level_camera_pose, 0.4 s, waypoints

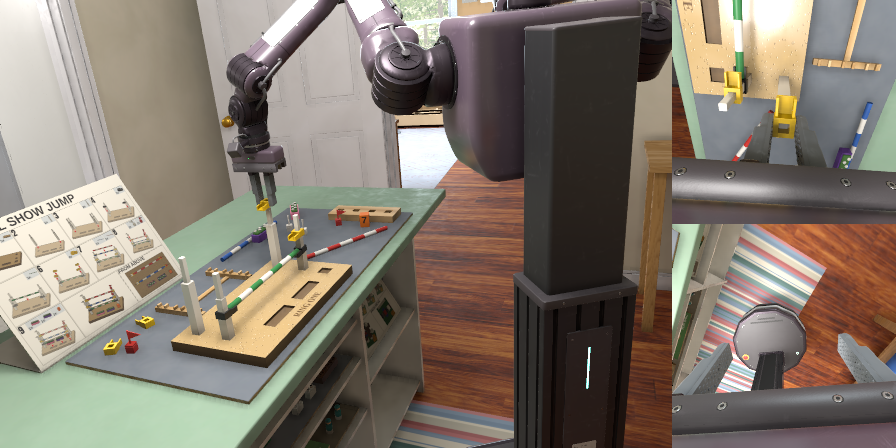R 400 280 1406, 0 100 0, 99 0 15, 110. L -201 364 1202, 2 100 5, -91 0 42, 22. Base. Camera 1379, -4 34 94, 99 11 0
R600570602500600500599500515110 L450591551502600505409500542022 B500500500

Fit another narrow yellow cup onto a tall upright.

L450599551502600505409500542013
